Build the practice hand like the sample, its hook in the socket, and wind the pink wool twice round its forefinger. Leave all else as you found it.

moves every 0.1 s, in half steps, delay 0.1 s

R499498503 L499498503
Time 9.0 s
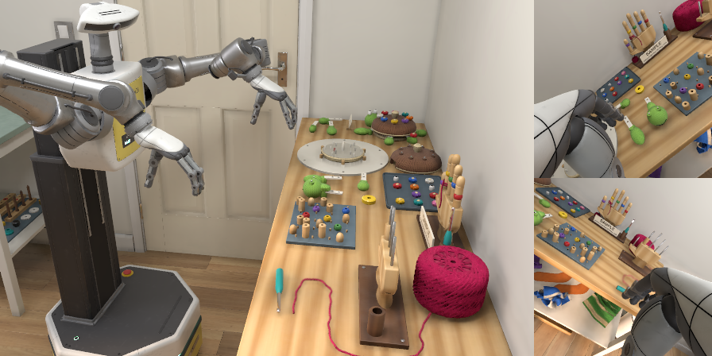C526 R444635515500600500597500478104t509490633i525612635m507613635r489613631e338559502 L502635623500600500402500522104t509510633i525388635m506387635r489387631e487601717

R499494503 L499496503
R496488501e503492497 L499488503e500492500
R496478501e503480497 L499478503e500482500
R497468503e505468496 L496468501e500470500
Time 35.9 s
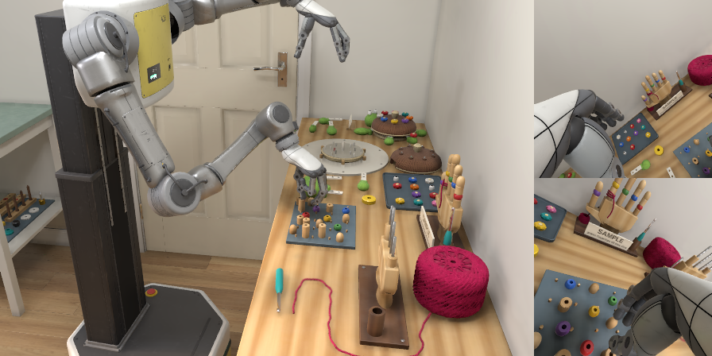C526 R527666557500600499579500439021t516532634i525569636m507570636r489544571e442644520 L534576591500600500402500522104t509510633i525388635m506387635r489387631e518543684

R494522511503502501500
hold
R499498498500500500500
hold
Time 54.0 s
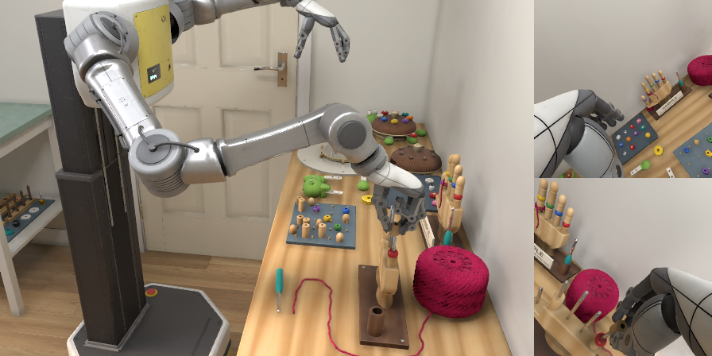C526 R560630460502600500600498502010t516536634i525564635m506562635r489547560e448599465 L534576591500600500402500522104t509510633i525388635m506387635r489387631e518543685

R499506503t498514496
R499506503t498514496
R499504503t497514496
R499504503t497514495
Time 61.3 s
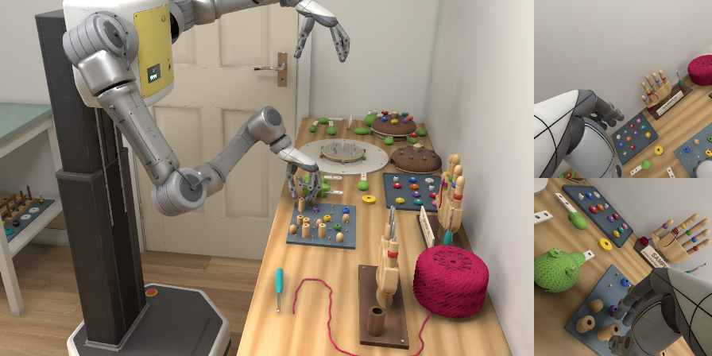C526 R523673571497598482599501484021t516532634i525569635m507569635r489544571e445642518 L534576591500600500402500522104t509510633i525388635m506387635r489387631e518543685

R499510498t500501500i501498500m500498500
Rt501504500i501495500m500495500
R497502499i500495500m500494500
Rt501504500i500494500m500494500
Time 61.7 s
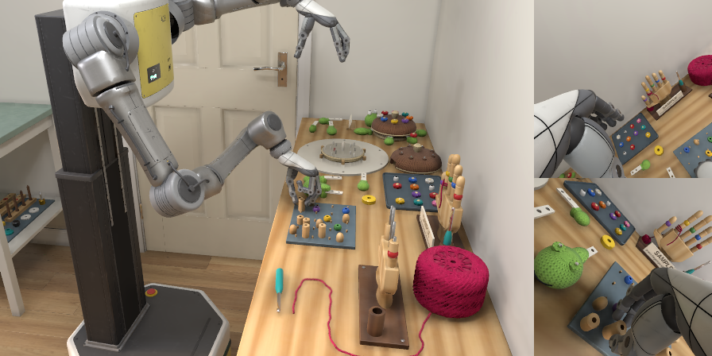C526 R523675571497598483599501484016t516534634i526566636m507566636r489544571e444642518 L534576591500600500402500522104t509510633i525388635m506387635r489387631e518543685

Rt500499500i500496500m500497500
Rt500505499i499498499m499498499r500500499
Rt501512497i499496498m499496498r500500497
R498498501t502516495i499495498m499495497
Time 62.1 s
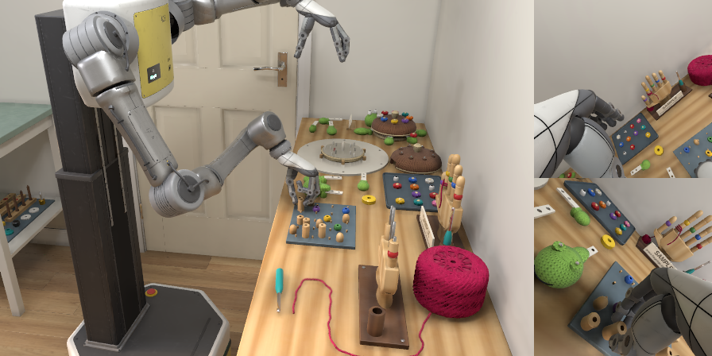C526 R523675571497598483599500484013t516534634i526564636m507563636r489544571e443643518 L534576591500600500402500522104t509510633i525388635m506387635r489387631e518543685

R498488501t501514495r500500497
R499472498t501514496i498491497m500493497r500500497
R500446496t501512496r500500497e520486496
R503428490t500512497r500500497e529482493
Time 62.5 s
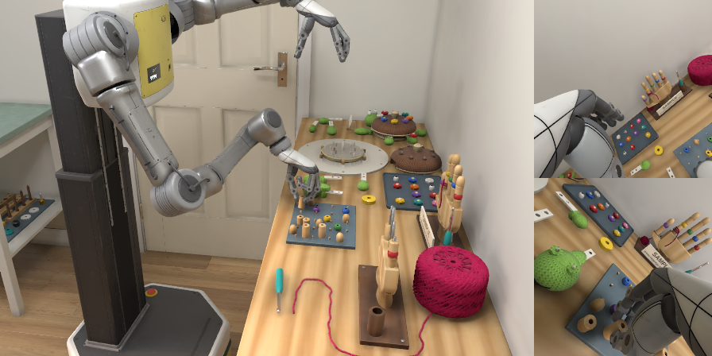C526 R523672571497598483599501484010t516537634i526564636m506563635r489544567e444642518 L534576591500600500402500522104t509510633i525388635m506387635r489387631e518543685

R516428465500498500500t501513496r500501497
R531438438500496500500t500513496r500501497
R543452418500494500500t501514496r500501497
R546462411499494498500t500514496
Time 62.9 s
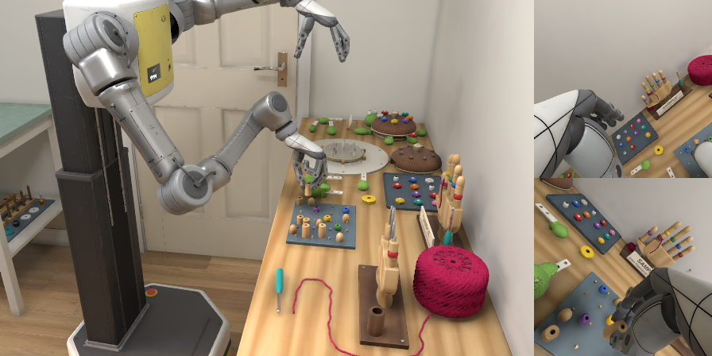C526 R528658563497598483599500486010t516536634i526564636m506562635r489545563e449638513 L534576591500600500402500522104t509510633i525388635m506387635r489387631e518543685

R547468408499494498500t500514496m500494498r500501498e511464435
R545470409499494498500t500513496
R548468410499494498500t500513495r500501499
R548468410501494497500t500513496m500494497
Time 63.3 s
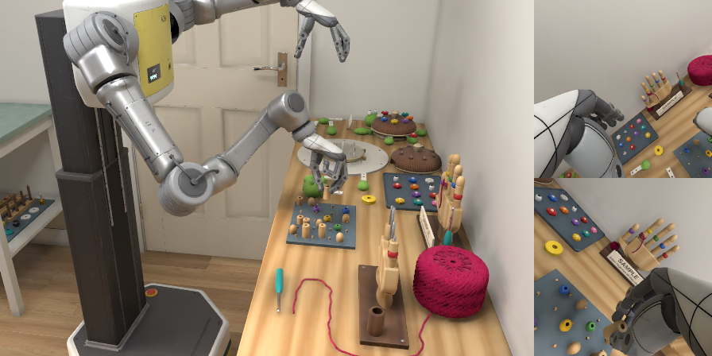C526 R539652543499598482600500491010t516537634i526564636m507563636r489546560e451631500 L534576591500600500402500522104t509510633i525388635m506387635r489387631e518543685

R548468410501494497500t500513496
R545470409499494498500t500513496
R545470409499494498500t500514496
R546468411501494497500t500514496
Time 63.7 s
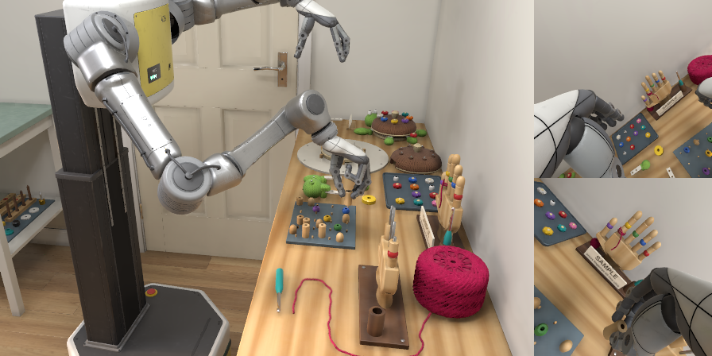C526 R549645524500598482600499496010t516536634i526564636m507562635r489546560e453623490 L534576591500600500402500522104t509510633i525388635m506387635r489387631e518543685

R548468410501494497500t500514496e512452461
R546470411499494498500t500513496
R543472414499496498500t500513496
R541476424499496498500t500513496
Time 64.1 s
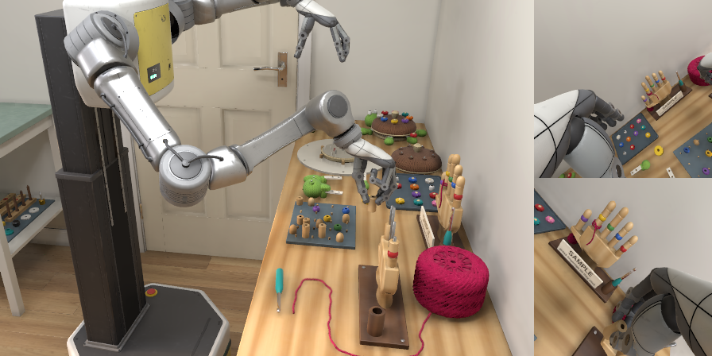C526 R560639505501598483600499500010t516536634i526564636m507562635r489546560e455614482 L534576591500600500402500522104t509510633i525388635m506387635r489387631e518543685

R528496446499496498500t499513496
R514514471t499513496
R503514490t499513496
R497504499t499513496
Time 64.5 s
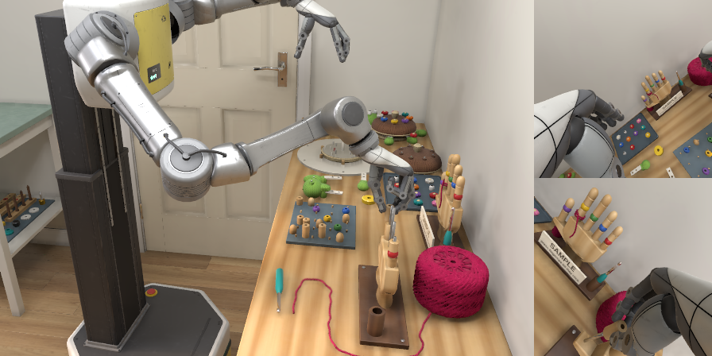C526 R566640495502598483600499502010t516536634i526564636m507562635r489546560e457609479 L534576591500600500402500522104t509510633i525388635m506387635r489387631e518543685

Rt499513496
Rt499513496
Rt499513496
Rt499513496
R497498503t499513496
R498498505t499513496
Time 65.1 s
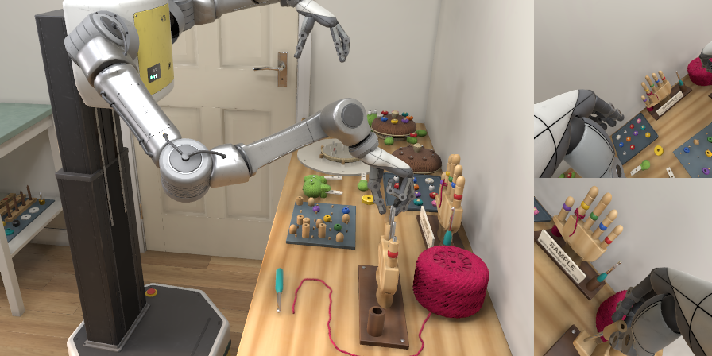C526 R566640495502598482600498502010t516536634i526564636m507562635r489546560e456609479 L534576591500600500402500522104t509510633i525388635m506387635r489387631e518543685

Rt499513496
Rt499513496
Rt499513496
Rt499513496
R498498501502500499500t499513496
R499500498506500498500t498513496
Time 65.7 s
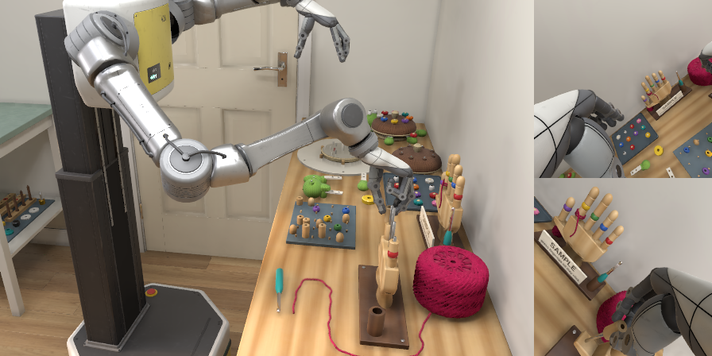C526 R566640495502598483600498502010t516536634i526564636m507562635r489546560e456609479 L534576591500600500402500522104t509510633i525388635m506387635r489387631e518543685

R499504498t498513496
R498506501t498513496
R496506501t498513496
R496504501t498513496m500495498
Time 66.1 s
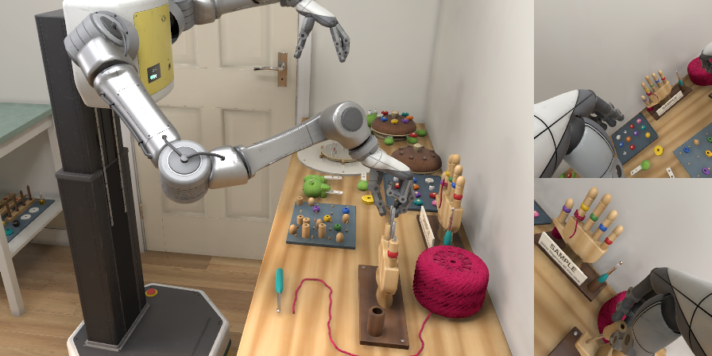C526 R566641495503599485600497502010t516536634i526564636m507562635r489546560e456610479 L534576591500600500402500522104t509510633i525388635m506387635r489387631e518543685

R498504501t498513496
R498506501t498513496
R498504501t498513496
Rt498513496
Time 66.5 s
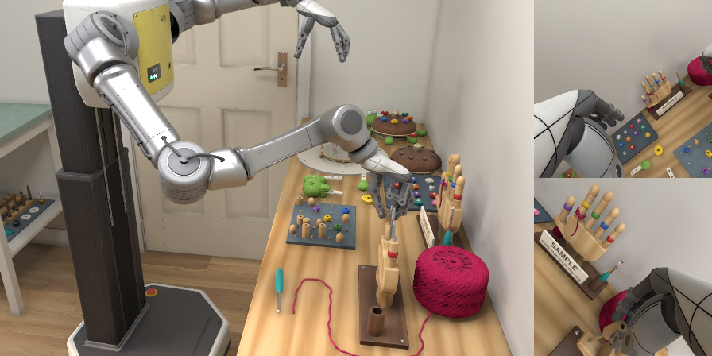C526 R566643495503599485600497502011t516536634i526564636m507563635r489546560e455611479 L534576591500600500402500522104t509510633i525388635m506387635r489387631e518543685

Rt498513496
Rt498513496
Rt498513496
R498506501t498513496
R498522501t498513496
R498538501t498513496
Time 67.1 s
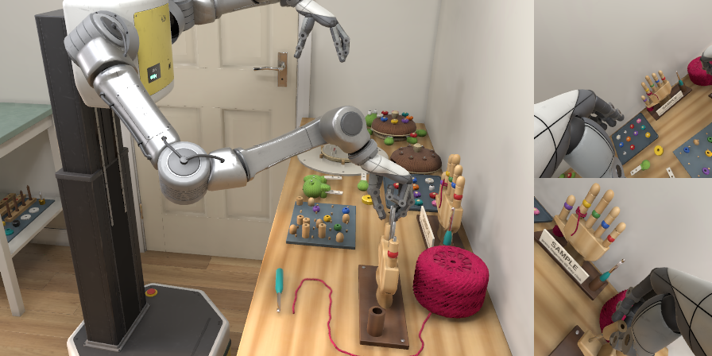C526 R566644495503599485600497502011t516536634i526564636m507563635r489546560e455611480 L534576591500600500402500522104t509510633i525388635m506387635r489387631e518543685

R496548501t498513496
R496546501t497513496
R498538501t497513496
R498524501t499507498i499496499m500497499
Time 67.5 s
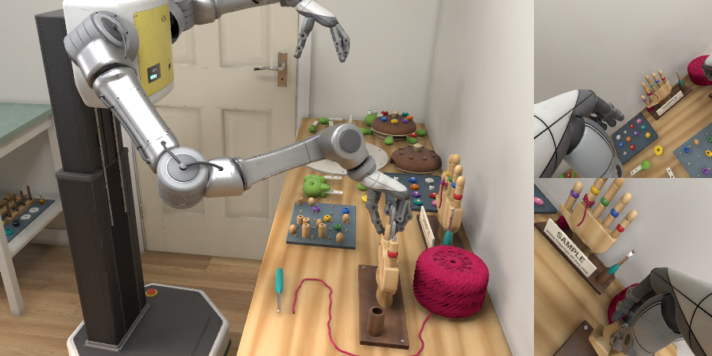C526 R566654495503599485600497502011t516536634i526564636m507563635r489546560e454615482 L534576591500600500402500522104t509510633i525388635m506387635r489387631e518543685

R498512501t500501500i500501500m500500501
R499504503t500499500m500501500
hold
Rt500499500i500501500m500501499
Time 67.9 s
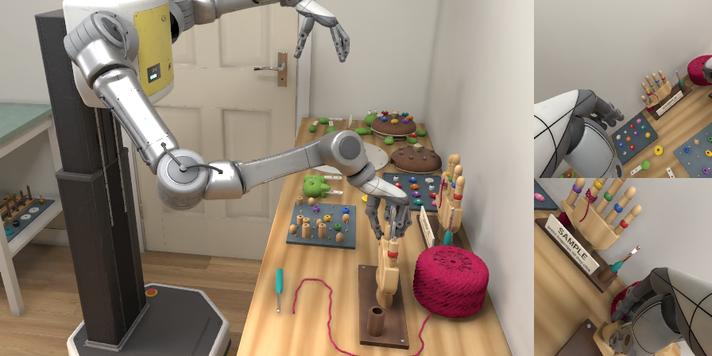C526 R566657495503599485600497502014t516535634i526565636m507564636r489546560e453616483 L533576591500600500402500522104t509510633i525388635m506387635r489387631e518543685

Rm500501500
Rt499497500i500504500m500504500
hold
R496484501m500503500r500499502
R496462501t500500499m500502500r500498505
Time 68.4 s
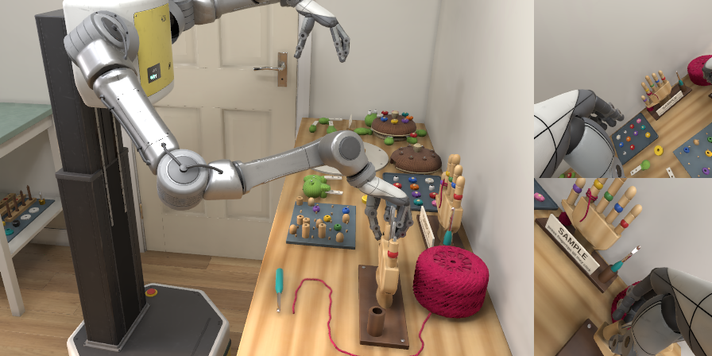C526 R566657495503599485600497502020t515532634i526569636m507567636r489546560e453616483 L534576591500600500402500522104t509510633i525388635m506387635r489387631e518543685

R495438509502498499500t500501500r500499506
R489426522503496501500r500499506
R479444545503494501500r500499506
R468486571503490503500e500506504
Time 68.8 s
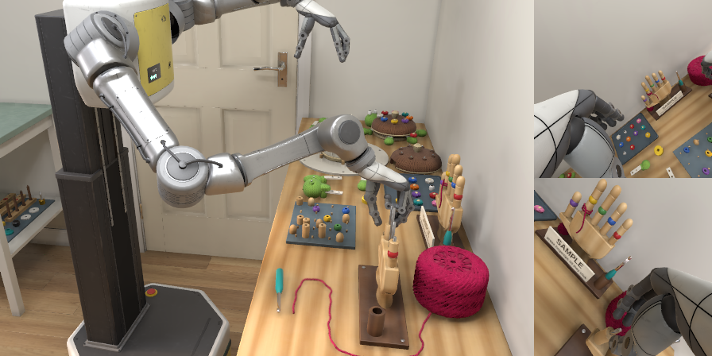C526 R565646497503599486600497503021t516532634i526570636m507569636r489544567e454613480 L534576591500600500402500522104t509510633i525388635m506387635r489387631e518543685

R460520589505488502500t500499500e493524514
R460528594505488502500r500500501
R458532594505488502500
R460530594505488502500
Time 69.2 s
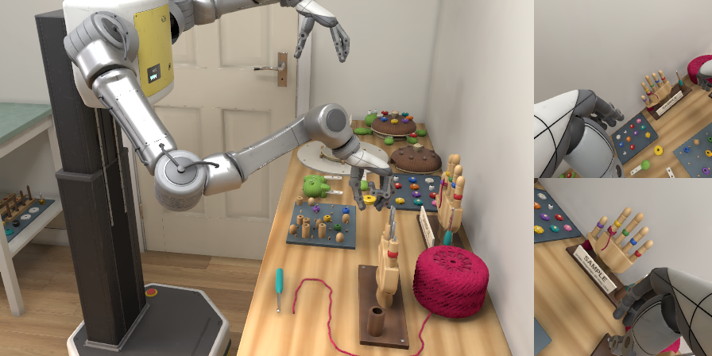C526 R558647514503599489599498511021t515532634i526570636m507569636r489543571e452617482 L534576591500600500402500522104t509510633i525388635m506387635r489387631e518543685

R460532594505488502500
R460530594505486502500
R458532594506486504500
R459530592505488502500
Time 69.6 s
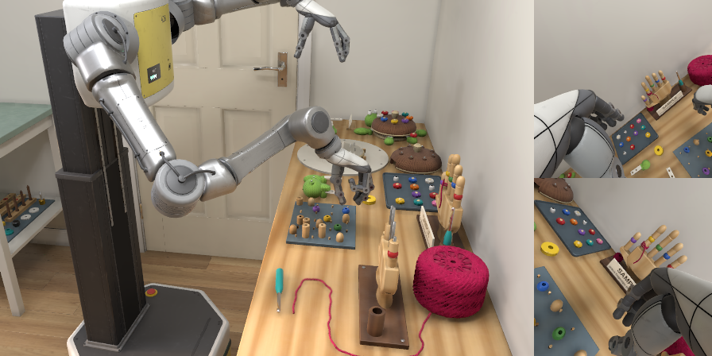C526 R549654534503600492598499520022t515531634i526570636m507569636r489543571e449625488 L534576591500600500402500522104t509510633i525388635m506387635r489387631e518543685

R459530592505488502500
R460530594507488501500
R460532594507486501500
R460536589505488502500
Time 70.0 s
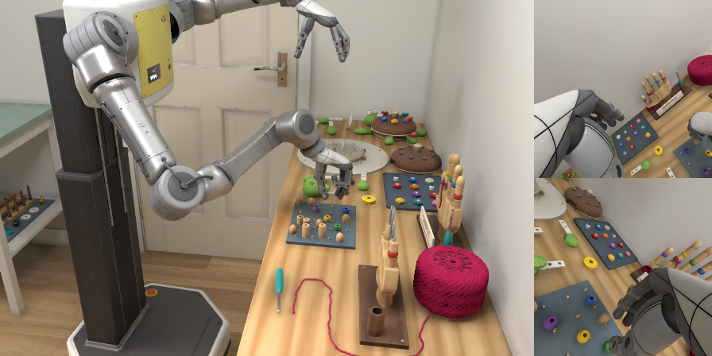C526 R541661553502600497596499528022t515531634i526570636m507569636r489543571e447631496 L534576591500600500402500522104t509510633i525388635m506387635r489387631e518543685

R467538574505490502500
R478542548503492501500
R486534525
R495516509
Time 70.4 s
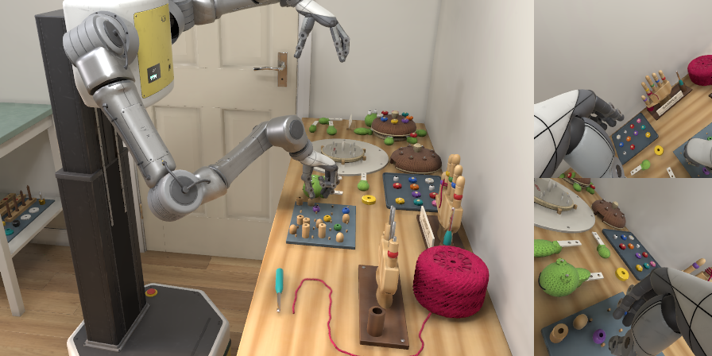C526 R534669569500600499593500536022t515531634i526570636m507569636r489543571e445637504 L534576591500600500402500522104t509510633i525388635m506387635r489387631e518543684

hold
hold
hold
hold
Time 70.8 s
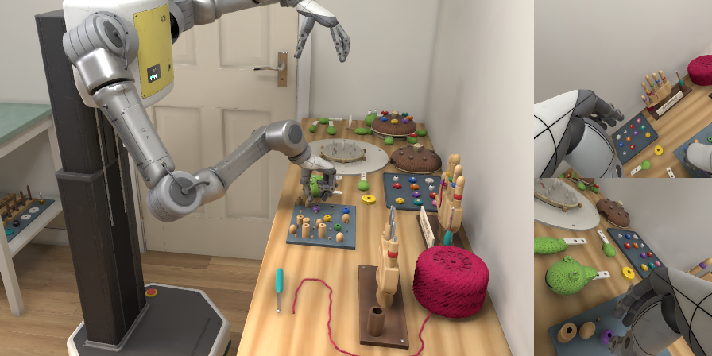C526 R534672570500600499593500536022t515531634i526570636m507569636r489543571e444638505 L534576591500600500402500522104t509510633i525388635m506387635r489387631e518543685

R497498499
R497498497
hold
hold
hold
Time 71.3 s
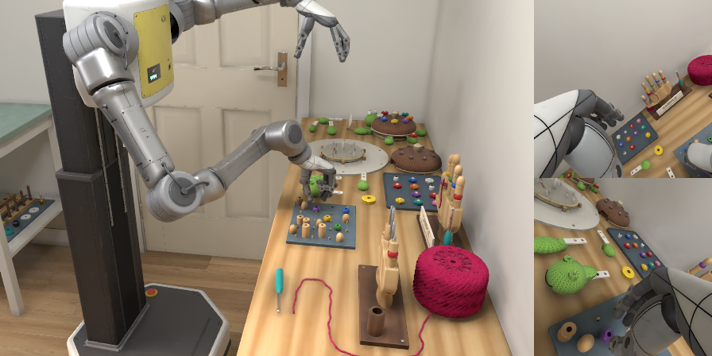C526 R534671570500600500593500536022t515531634i526570636m507569636r489543571e444638504 L534576591500600500402500522104t509510633i525388635m506387635r489387631e518543685

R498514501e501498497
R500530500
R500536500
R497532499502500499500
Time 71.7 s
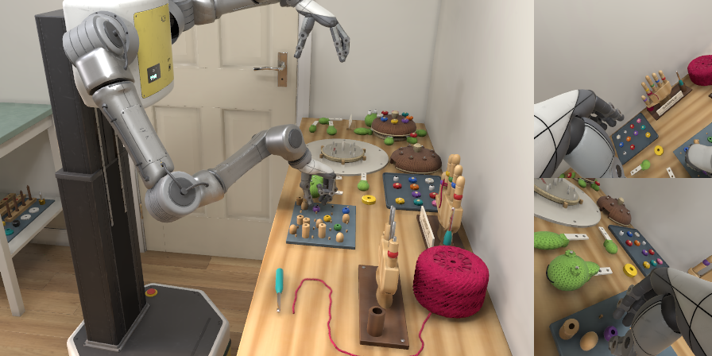C526 R534676570500600499593500536022t515531634i526570636m507569636r489543571e444638504 L534576591500600500402500522104t509510633i525388635m506387635r489387631e518543685

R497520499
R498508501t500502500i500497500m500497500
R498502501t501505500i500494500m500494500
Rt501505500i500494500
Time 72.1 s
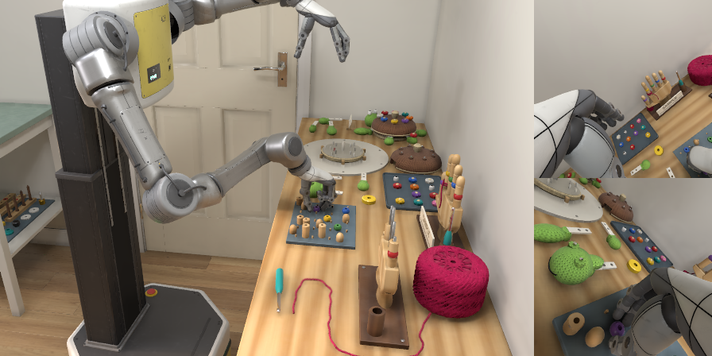C526 R534680570500600500593500536019t516532634i526568636m507568636r489543571e442639505 L534576591500600500402500522104t509510633i525388635m506387635r489387631e518543685

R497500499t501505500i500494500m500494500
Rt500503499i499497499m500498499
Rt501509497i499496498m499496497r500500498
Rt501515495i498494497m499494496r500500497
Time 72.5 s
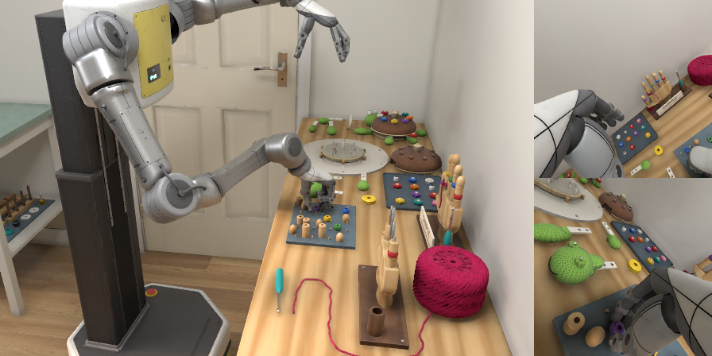C526 R534680570500600500593499536014t516534635i526564636m507564636r489543571e442639505 L534576591500600500402500522104t509510633i525388635m506387635r489387631e518543685

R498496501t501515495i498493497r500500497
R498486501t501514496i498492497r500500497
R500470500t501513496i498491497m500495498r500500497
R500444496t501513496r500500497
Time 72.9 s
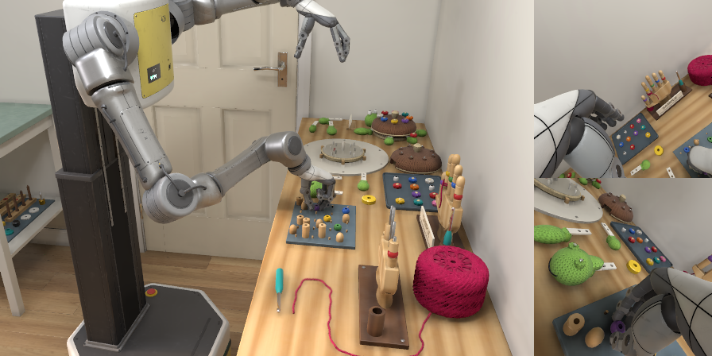C526 R534678570500600500593500536011t516536634i526565635m506563635r489544567e442639505 L534576591500600500402500522104t509510633i525388635m506387635r489387631e518543685

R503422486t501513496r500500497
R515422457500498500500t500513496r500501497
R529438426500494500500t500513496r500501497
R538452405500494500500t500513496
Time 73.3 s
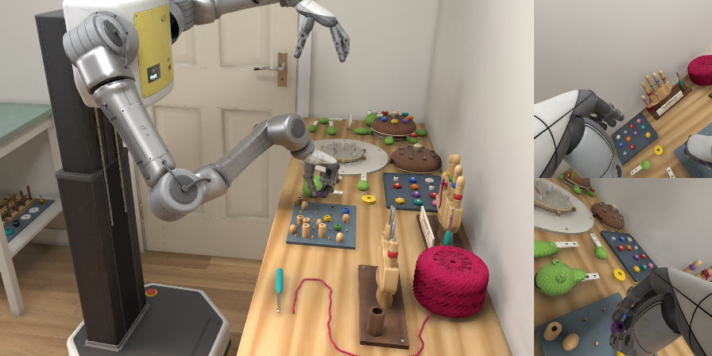C526 R536664564501600500593499537011t516536634i526565635m506563635r489544563e446635501 L534576591500600500402500522104t509510633i525388635m506387635r489387631e518543685

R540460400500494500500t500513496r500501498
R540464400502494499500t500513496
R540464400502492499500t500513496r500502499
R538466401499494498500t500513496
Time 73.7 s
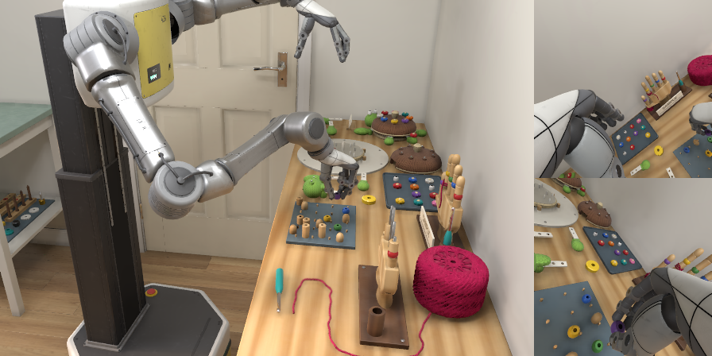C526 R545656543501600501591499542011t516536634i526565635m506563635r489545561e448625488 L534576591500600500402500522104t509510633i525388635m506387635r489387631e518543685

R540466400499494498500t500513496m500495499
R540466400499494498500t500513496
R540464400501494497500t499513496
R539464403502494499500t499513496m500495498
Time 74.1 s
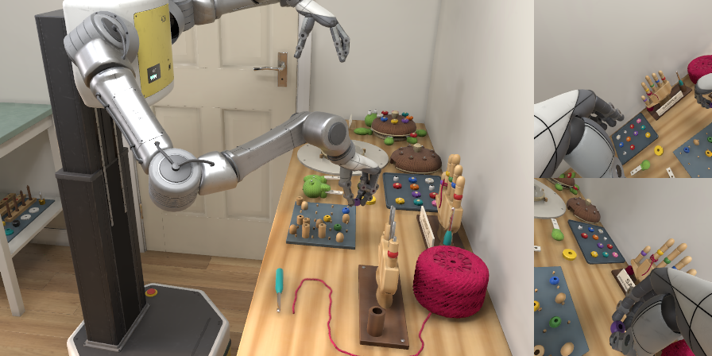C526 R554649522502600501589498546011t516536634i526565635m506563635r489547560e450614478 L534576591500600500402500522104t509510633i525388635m506387635r489387631e518543685

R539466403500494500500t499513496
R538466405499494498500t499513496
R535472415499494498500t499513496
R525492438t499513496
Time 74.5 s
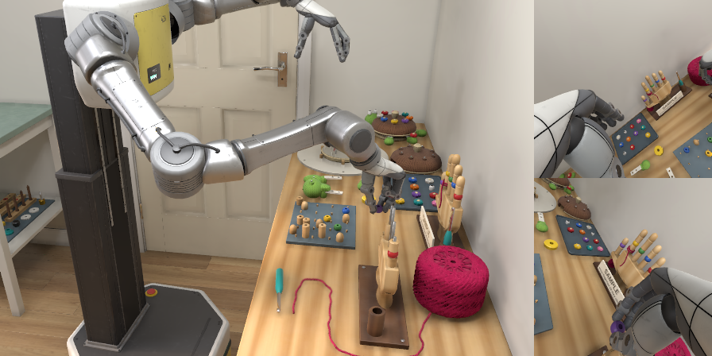C526 R563643501502600502586497550011t516536634i526565635m506563635r489547560e454603473 L534576591500600500402500522104t509510633i525388635m506387635r489387631e518543685

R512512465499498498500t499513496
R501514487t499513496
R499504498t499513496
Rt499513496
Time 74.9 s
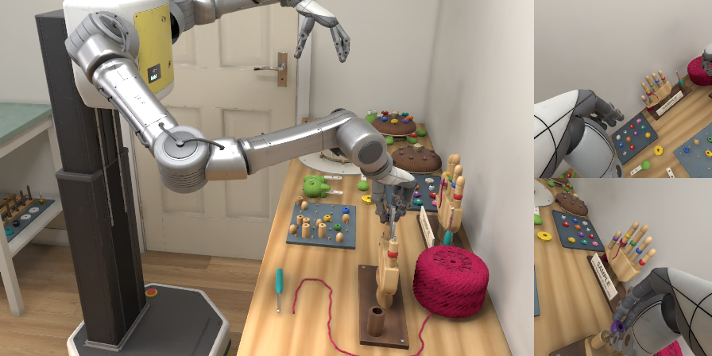C526 R566644494503600502586497552011t516536634i526565635m506563635r489547560e457600472 L534576591500600500402500522104t509510633i525388635m506387635r489387631e518543685

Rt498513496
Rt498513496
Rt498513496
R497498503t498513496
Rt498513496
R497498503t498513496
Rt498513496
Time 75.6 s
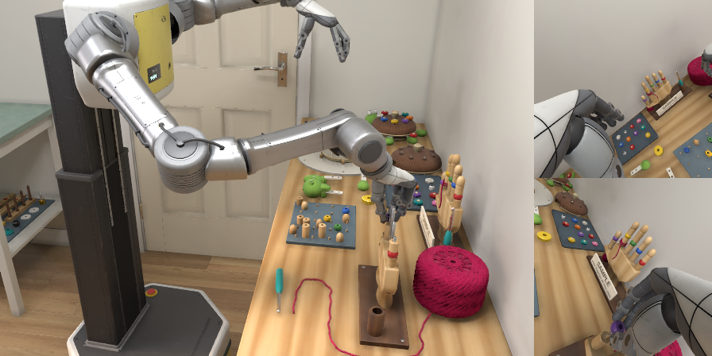C526 R566645495503600501586497552011t516536634i526565635m506563635r489547560e457601473 L534576591500600500402500522104t509510633i525388635m506387635r489387631e518543685

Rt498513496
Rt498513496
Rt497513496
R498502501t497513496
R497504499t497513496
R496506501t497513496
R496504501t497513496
